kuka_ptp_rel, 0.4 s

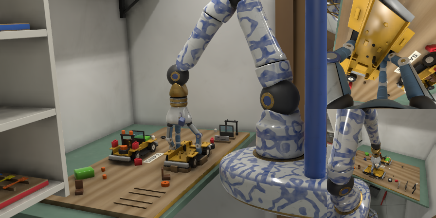R joints 28 17 28 131 -14 33 10, 399 -12 59, 2 1 -100, 100 2 2, 44, tips 0 -69 145, 6 9 147, -6 9 147. Torso joints 485. Base. Camera -203 1212 471, 46 -86 -20, -89 -46 -6

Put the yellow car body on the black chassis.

GRIP(47.1)
SET_thumb({thumb_x 0.0, thumb_y -0.4, thumb_z 0.8})
SET_index({index_x 3.0, index_y 0.0, index_z 0.1})
SET_middle({middle_x -2.0, middle_y 0.9, middle_z 0.1})
